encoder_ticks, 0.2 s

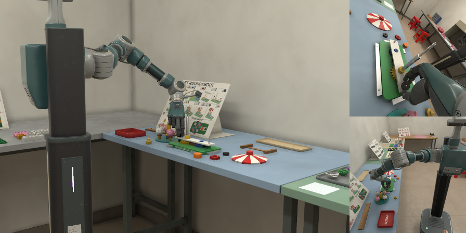R joints 105 30 120 92 33 63 -63, 159 -564 56, 0 -1 -100, -89 45 -1, 23, tips 14 28 124, 25 66 126, 6 66 126, -10 42 56, -22 41 51. Torso joints 656. Base. Camera -1556 307 424, 89 -44 -15, -44 -90 0
3246,2385,3413,3096,2427,2763,1332,23,14,28,124,25,66,126,6,66,126,-10,42,56,-22,41,51,656,0,0,2048

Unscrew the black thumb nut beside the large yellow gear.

3236,2460,3400,3017,2500,2919,1513,30,15,24,124,24,70,125,6,70,125,-10,42,59,-22,41,53,656,0,0,2048
